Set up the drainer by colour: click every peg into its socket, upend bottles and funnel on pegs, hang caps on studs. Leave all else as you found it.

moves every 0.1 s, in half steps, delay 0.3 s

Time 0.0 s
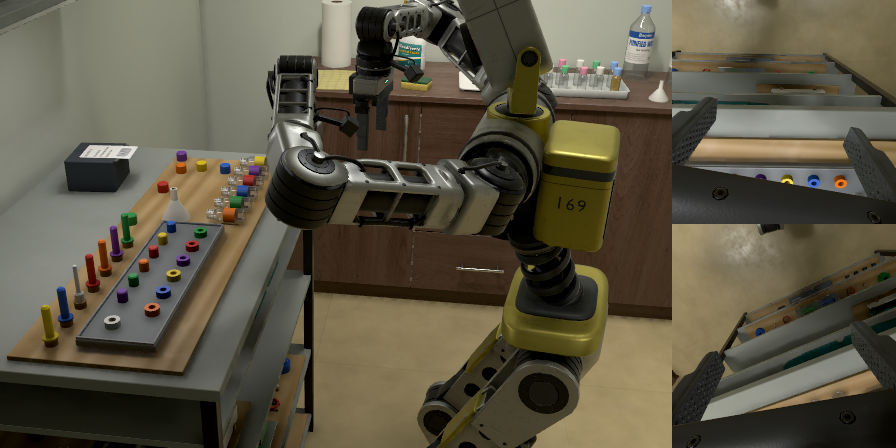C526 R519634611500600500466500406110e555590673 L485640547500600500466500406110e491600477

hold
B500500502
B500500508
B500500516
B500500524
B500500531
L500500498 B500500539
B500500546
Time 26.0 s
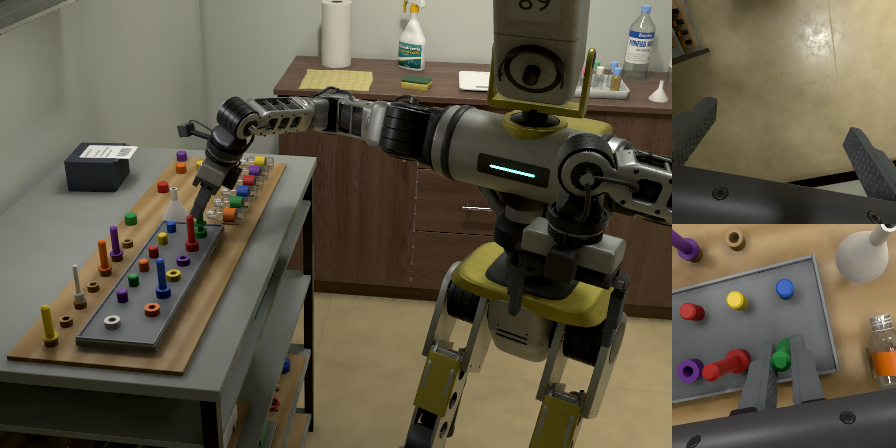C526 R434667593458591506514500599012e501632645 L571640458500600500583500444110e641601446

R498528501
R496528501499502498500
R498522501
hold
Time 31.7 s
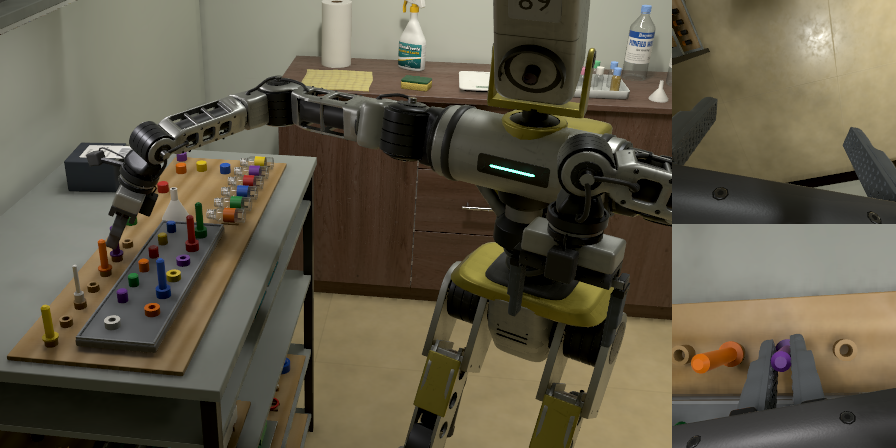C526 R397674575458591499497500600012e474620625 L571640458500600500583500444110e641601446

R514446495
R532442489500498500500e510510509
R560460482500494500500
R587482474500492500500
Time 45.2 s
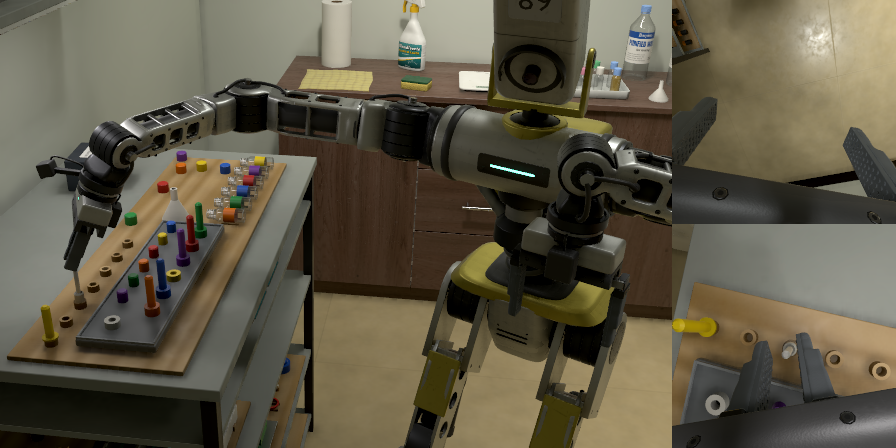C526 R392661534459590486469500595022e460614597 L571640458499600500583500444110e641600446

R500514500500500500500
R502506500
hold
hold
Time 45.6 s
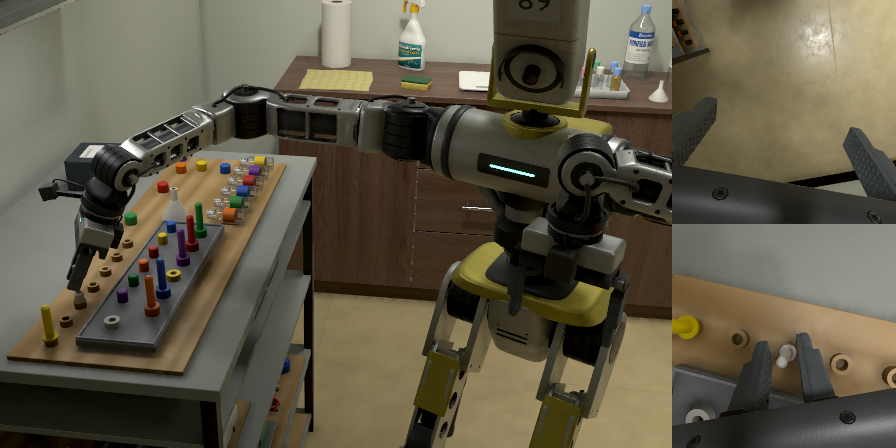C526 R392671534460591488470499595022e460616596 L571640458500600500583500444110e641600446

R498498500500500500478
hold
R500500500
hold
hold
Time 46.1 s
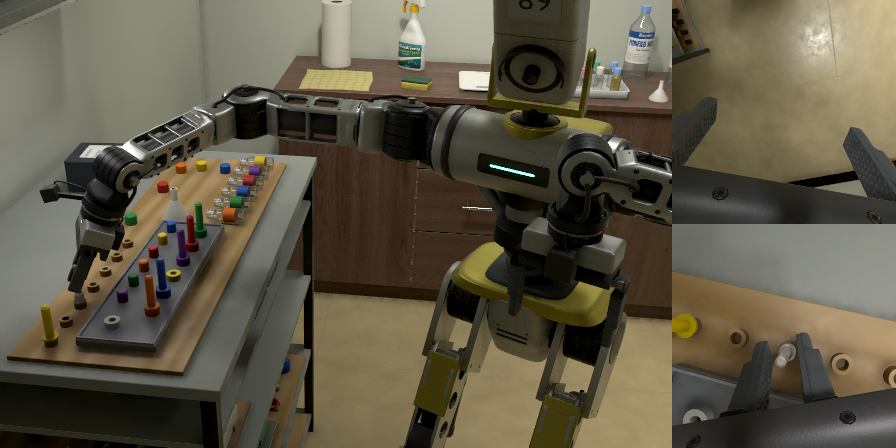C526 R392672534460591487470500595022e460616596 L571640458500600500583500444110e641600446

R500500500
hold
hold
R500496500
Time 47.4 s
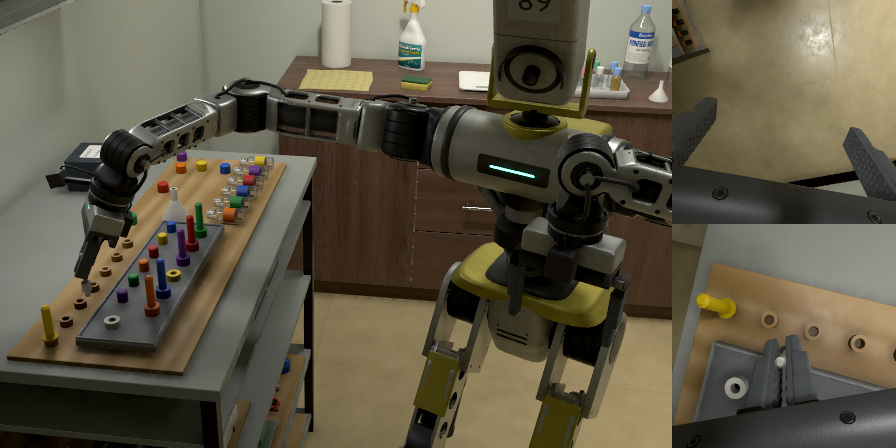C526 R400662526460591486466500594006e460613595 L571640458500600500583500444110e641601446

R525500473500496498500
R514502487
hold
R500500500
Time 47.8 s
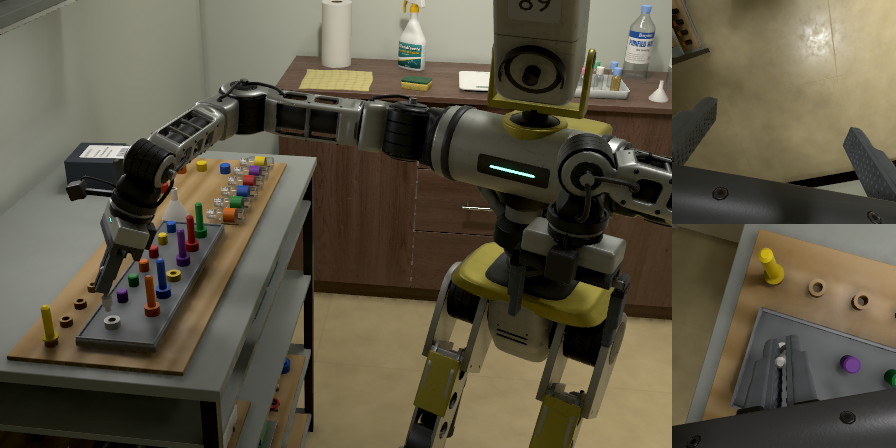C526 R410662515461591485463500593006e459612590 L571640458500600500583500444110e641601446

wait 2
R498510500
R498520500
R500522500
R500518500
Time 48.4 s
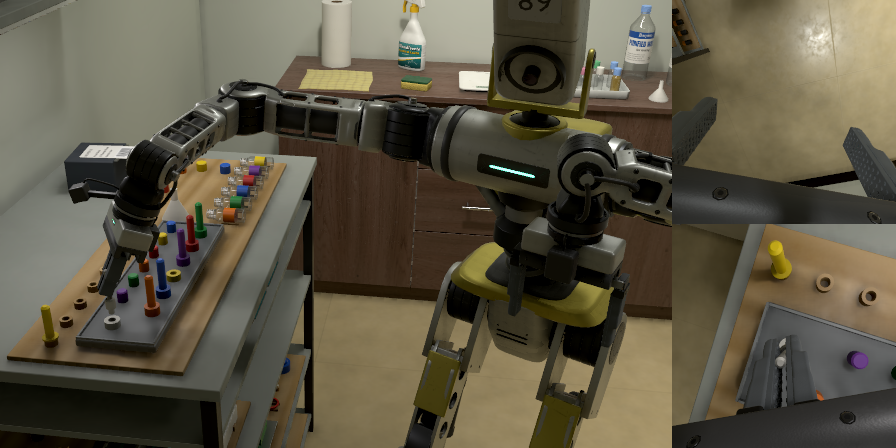C526 R411662513461591484462500592006e459612589 L571640458500600500583500444110e641601446

R498518500
R498524501
R496526499500500500500
R496530499
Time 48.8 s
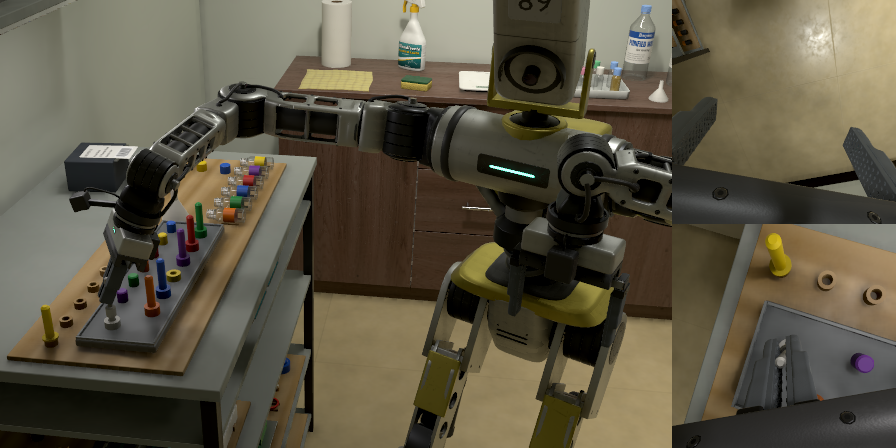C526 R411665513461591484462500592006e459613589 L571640458500600500583500444110e641601446

hold
R496524499
hold
hold
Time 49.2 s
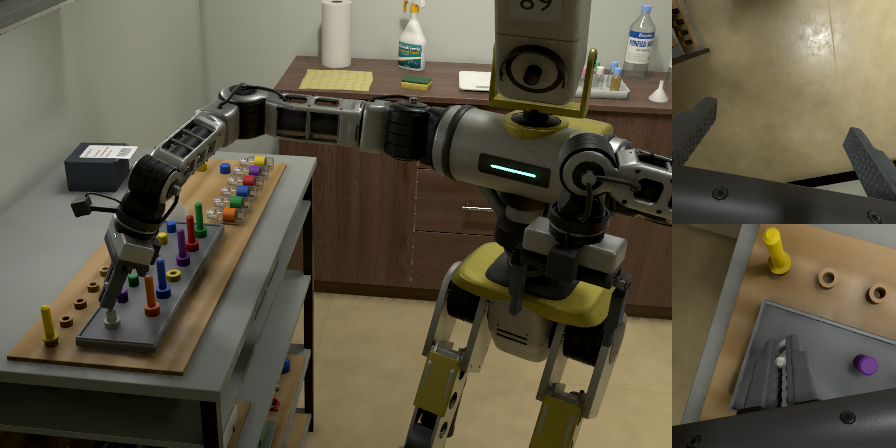C526 R411668513461591484462500592006e459614589 L572640458499600500583501444110e641601446

R498516500
R498508500
R500502500
R500498500
hold
R500496500
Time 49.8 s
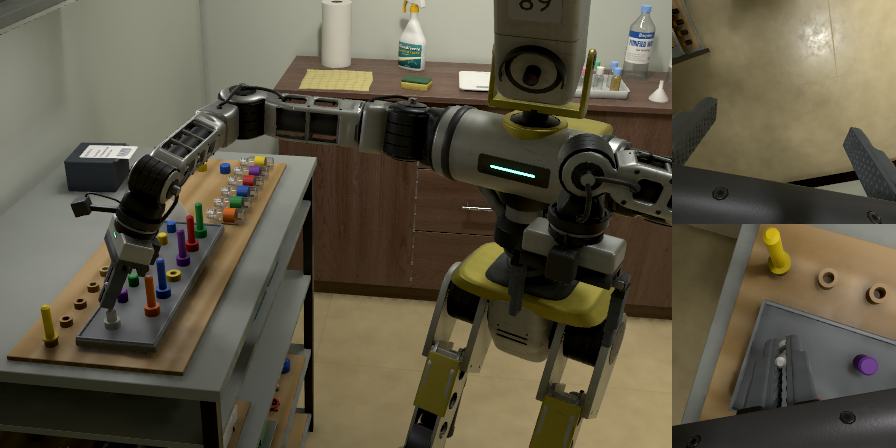C526 R411668513461591484462500592006e459614589 L571640458499600500583500444110e641601446

hold
hold
R500496500500500500510
hold
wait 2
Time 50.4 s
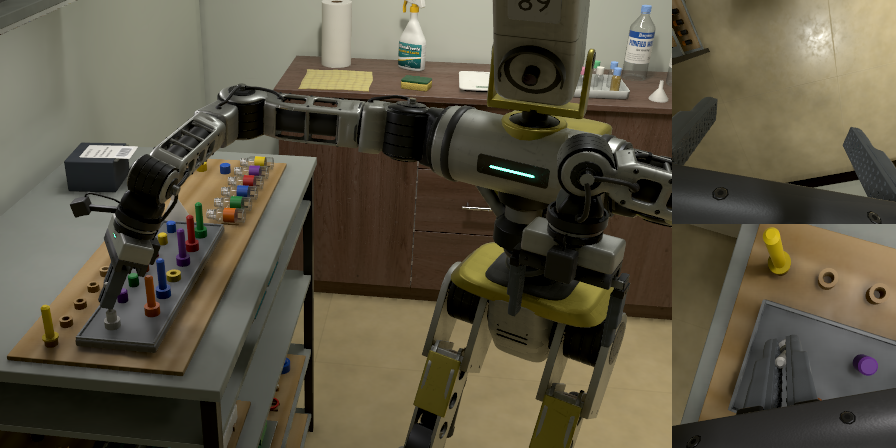C526 R411668513461591484462500592007e459614589 L571640458500600500583500444110e641601446

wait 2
R484496496500500500503
R466490489500500500507e499490479
R443482481e497488456
R425476477500500500504e497490437
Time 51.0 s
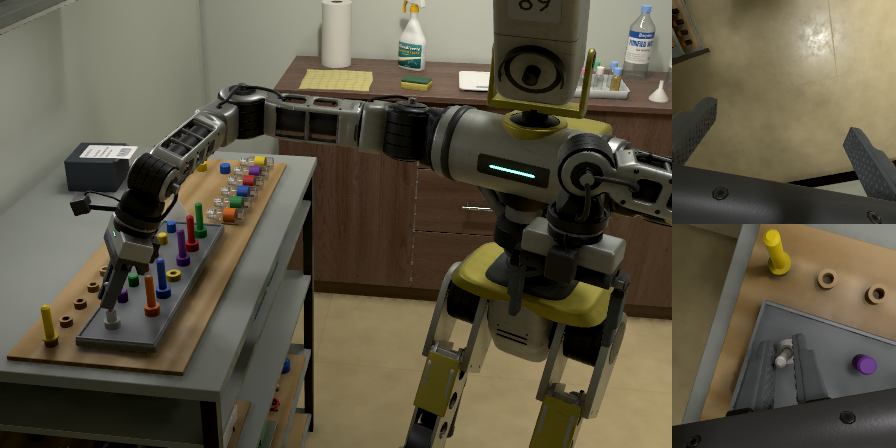C526 R411667513461591484462500592016e459614589 L571640458500600500583500444110e641601446

R425478477
R435480481500500502500
R452484486
R469490490
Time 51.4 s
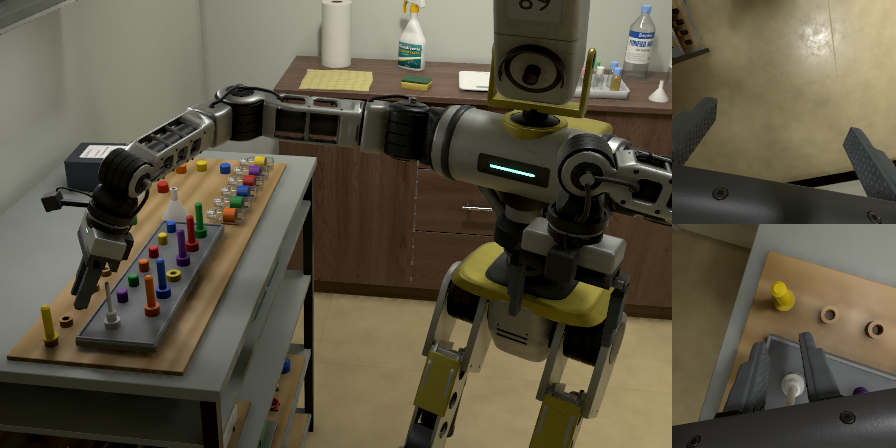C526 R400664510461591484462500592027e458612580 L571640458500600500583500444110e641601446

R484496496
R494498499
hold
hold
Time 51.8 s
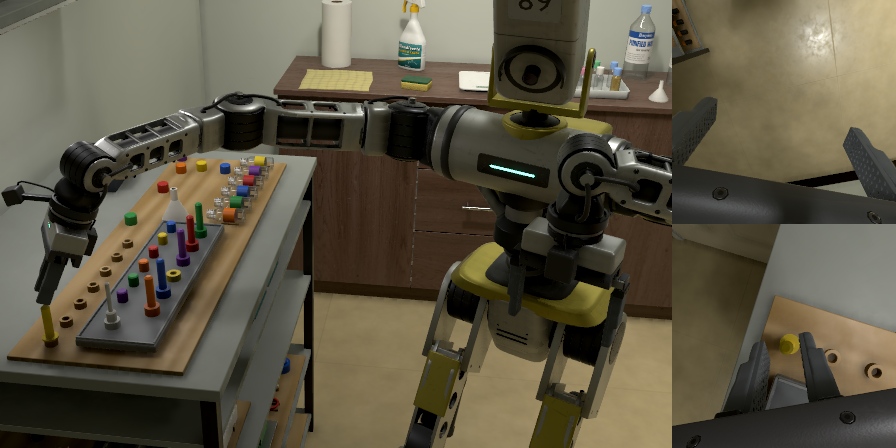C526 R389660507461591484462500592027e459612569 L571640458499600500583500444110e641601446

R500518500
R500536500
R500550500
R500554500
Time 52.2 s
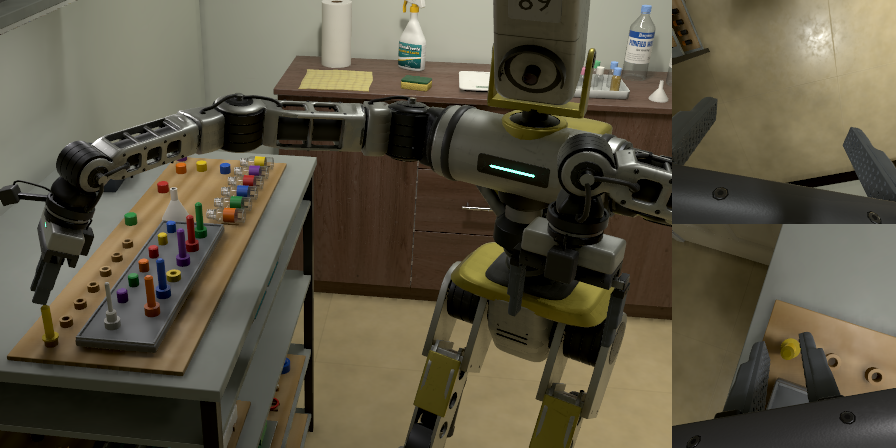C526 R388660506461590484462500592027e459612568 L571640458499600500583500444110e641601446

R502544500
R502530500
R500516500
hold
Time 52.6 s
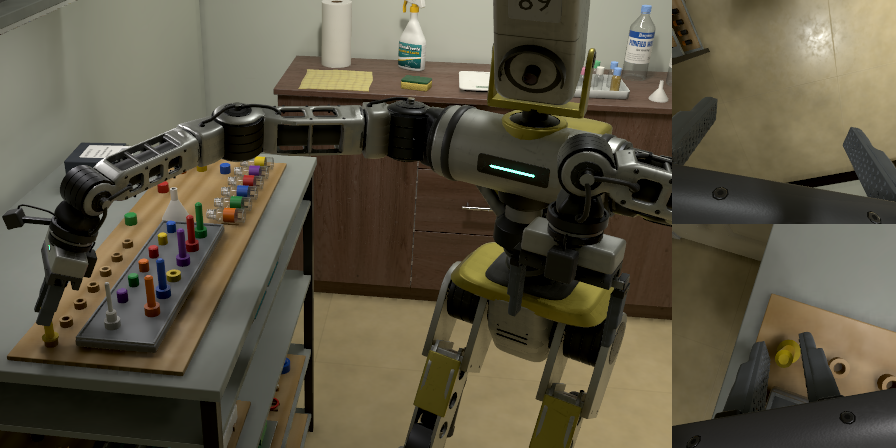C526 R388670506461591484462500592027e459615568 L571640458499600500583500444110e641601446

hold
hold
R500498500500500500473
hold
hold
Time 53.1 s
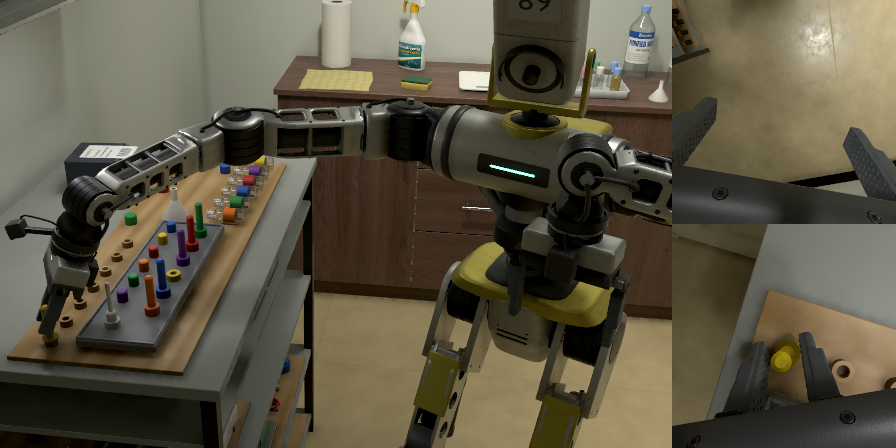C526 R388674506461591484462500592027e459617568 L571640458500600500583500444110e641601446

hold
R500492500
R500474500
R505454505
R512442511500502500500
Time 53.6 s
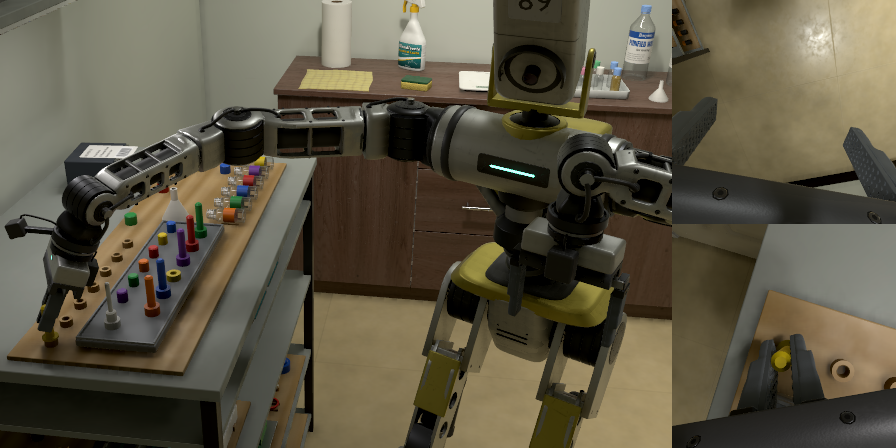C526 R388674506461591484462500592012e459617568 L571640458500600500583500444110e641601446

R526448529
R545466551500504500500
R560482567500506498500
R566490572500506498500
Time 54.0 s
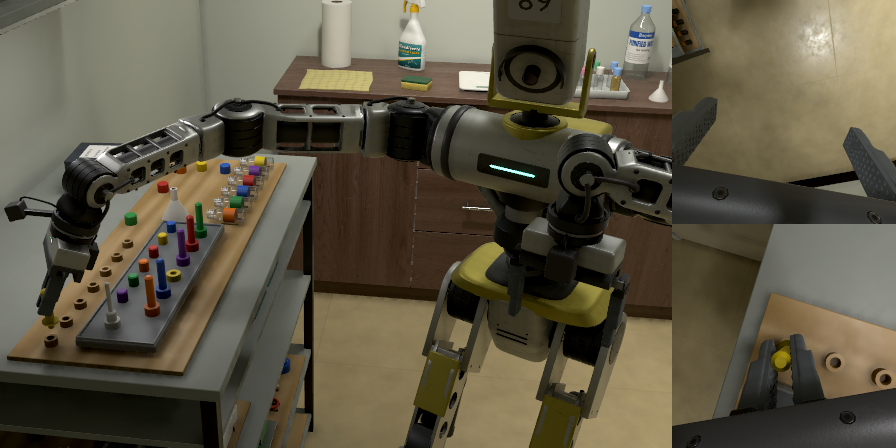C526 R389667507461590484462500592012e459614571 L571640458500600500583500444110e641601446

R568494575500506498500
R569494577500506498500
R569494577500506498500
R570494575500506500500
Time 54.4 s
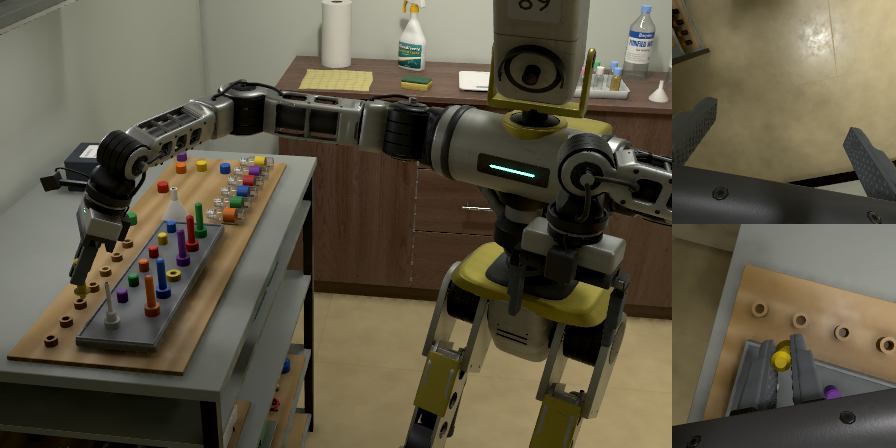C526 R401659520460590485466500594012e459612591 L571640458500600500583500444110e641601446

R568494573500506500500
R565494570500506498500
R555506561500506498500
R540522545
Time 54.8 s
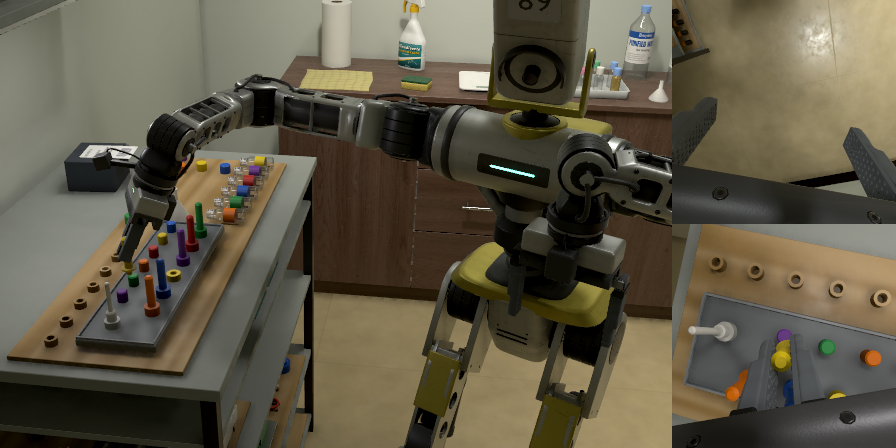C526 R414658535459590487469500595012e465616611 L571640458500600500583500444110e641601446

R522534526500502498500
R510532511
R503524503
hold
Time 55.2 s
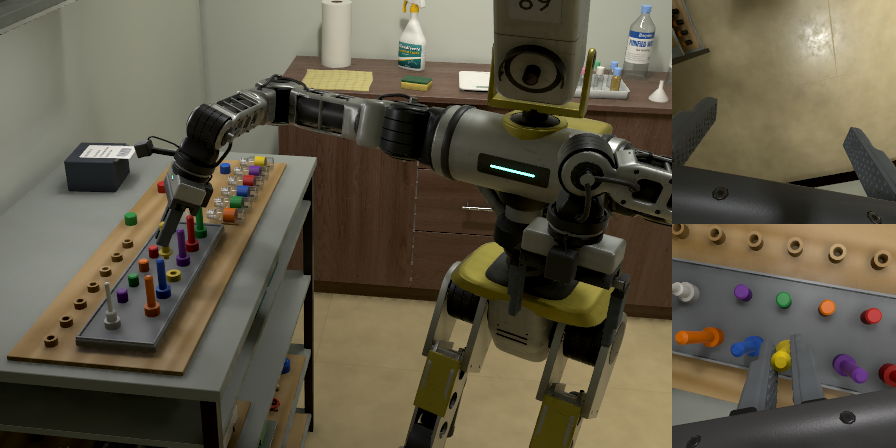C526 R427659550458590488473500596012e473620624 L571640458500600500583500444110e641601446

hold
hold
R498510500e500508500 Le500500500
R498520500
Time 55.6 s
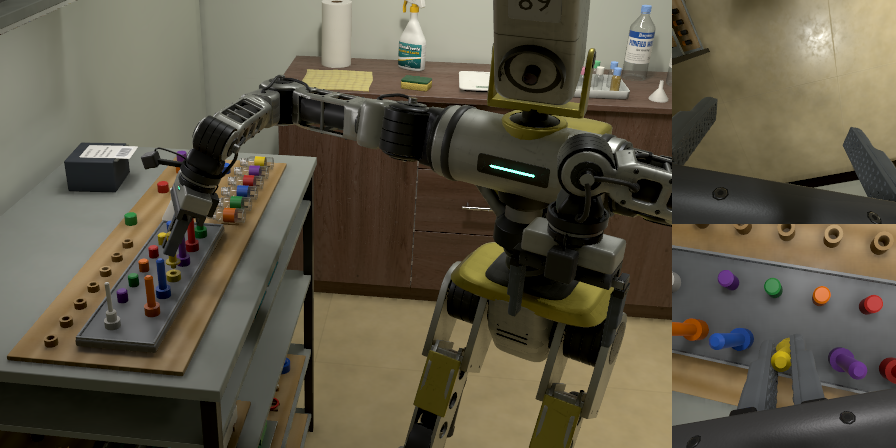C526 R429664551459591489474500596012e474620625 L571640458500600500583500444110e641601446

R498520500
R500520502
R500520502
R498524500
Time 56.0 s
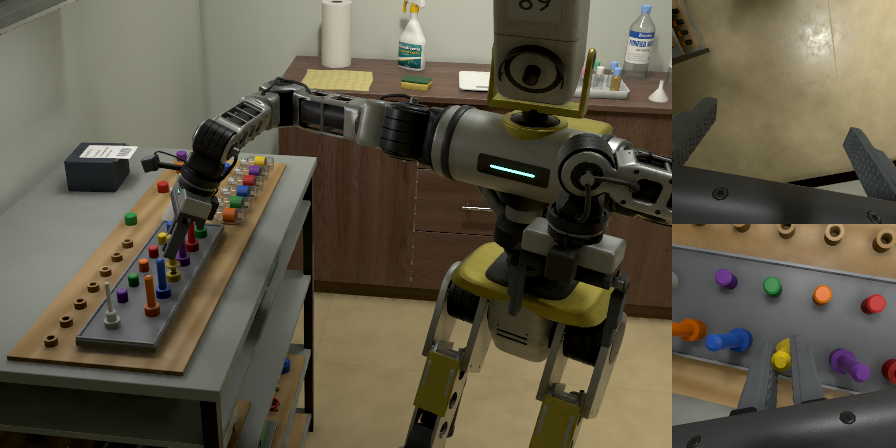C526 R428666551459591489474500596012e474621625 L571640458500600500583500444110e641601446

R498528500
R496530499
hold
hold
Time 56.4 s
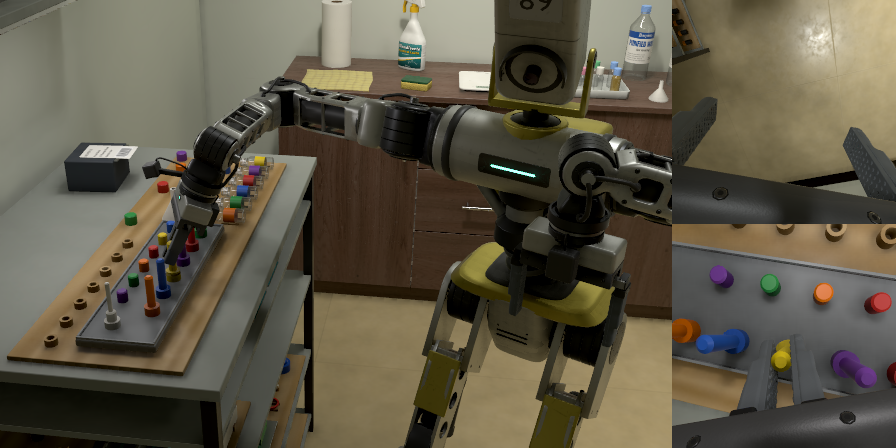C526 R428669551458590488474500597012e474621626 L571640458499600500583501444110e641600446

hold
R498518500
R500510500
R500504500
R500498500
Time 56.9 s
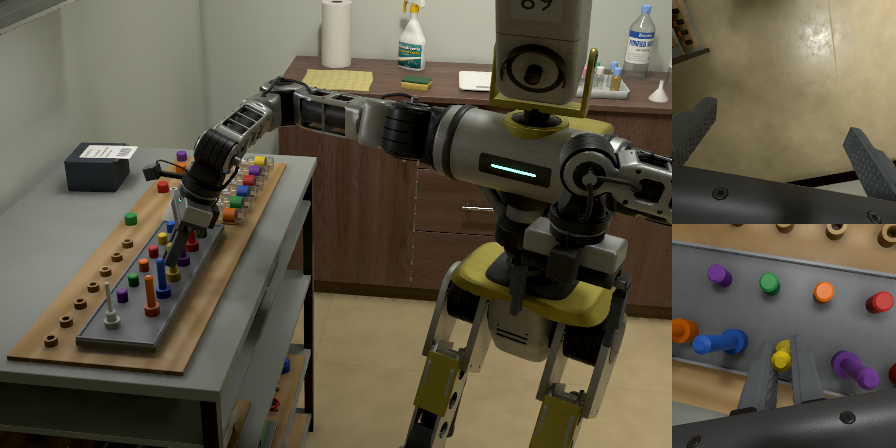C526 R428670551458590488474500597012e474621625 L572640458499600500583501444110e641601446

hold
hold
hold
R502498500502500500510
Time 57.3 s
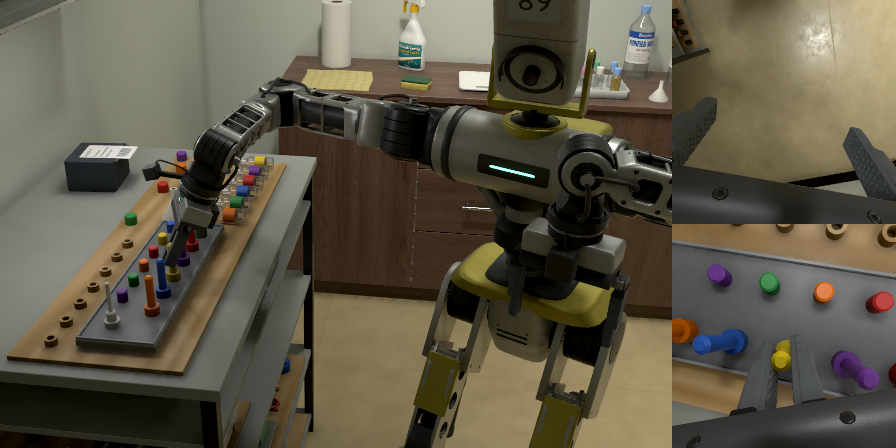C526 R428669551459590489474500597012e474621626 L571640458500600500583500444110e641601446

hold
R500498500500500500500
hold
R500500500
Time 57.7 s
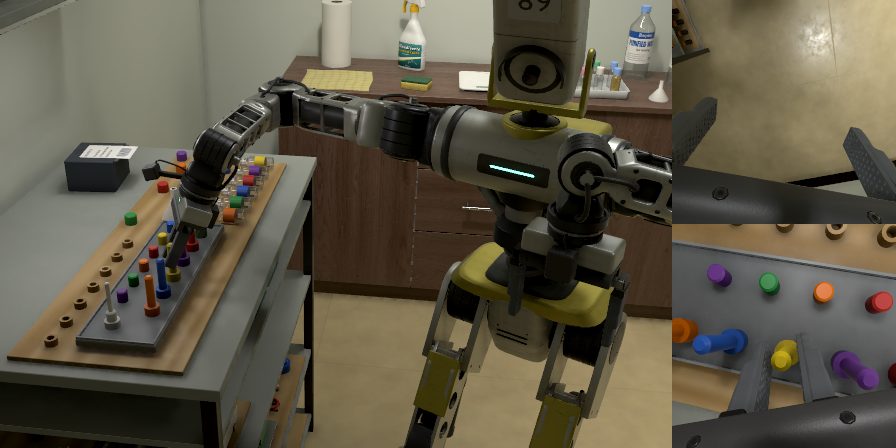C526 R428669551459590489474500596022e474621626 L571640458499600500583500444110e641600446

hold
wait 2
R500482500
R500464500
R500446500
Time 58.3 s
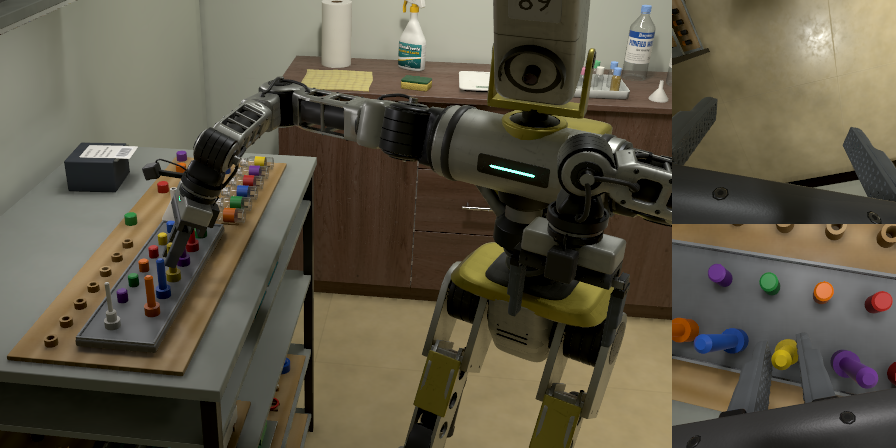C526 R428669551459590489474500596022e474621626 L571640458500600500583500444110e641601446

R500440500
R500450498
R500466500
R500484500
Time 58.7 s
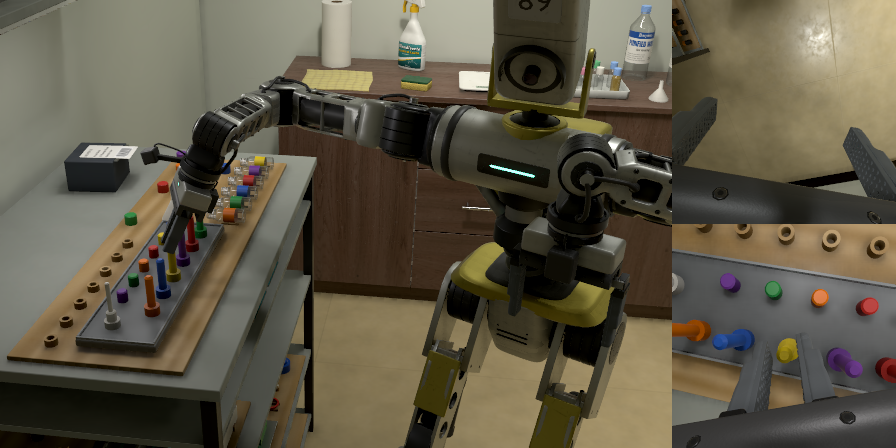C526 R428660551459590489474500597022e474621625 L571640458500600500583500444110e641601446

hold
R500500500
hold
B500500499
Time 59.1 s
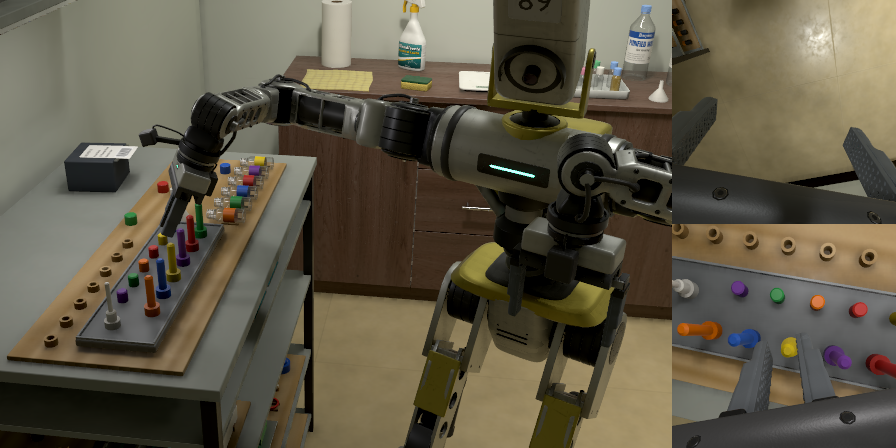C526 R429654551459590489474500596022e473620624 L571640458500600500583500444110e641601446

B500500494
B500500484
B500500472
R500500502 B500500461
L498500501 B500500451
R500500502 B500500443
